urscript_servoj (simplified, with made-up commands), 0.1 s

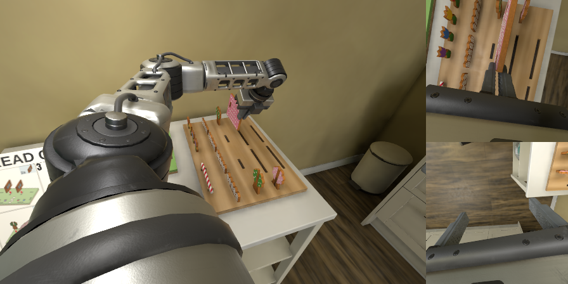R joints 115 5 -89 81 114 -97 77, 401 46 347, 0 0 -100, 0 100 0, 110. L joints 74 72 -78 82 57 -94 -92, 435 569 159, -5 48 -87, 97 -17 -15, 7. Torso joints 405. Base. Head 64 39. Camera 78 77 519, 34 70 -63, 90 -44 0
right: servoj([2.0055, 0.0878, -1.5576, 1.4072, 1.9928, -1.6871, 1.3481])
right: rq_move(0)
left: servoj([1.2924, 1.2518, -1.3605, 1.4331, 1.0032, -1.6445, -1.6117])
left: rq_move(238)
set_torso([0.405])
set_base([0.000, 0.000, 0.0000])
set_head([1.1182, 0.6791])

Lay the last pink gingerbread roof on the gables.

right: servoj([2.0059, 0.0885, -1.5576, 1.4086, 1.9923, -1.6867, 1.3487])
left: servoj([1.2703, 1.3773, -1.3597, 1.5554, 1.0237, -1.7144, -1.6391])
left: rq_move(254)
set_base([0.000, 0.000, 0.0001])
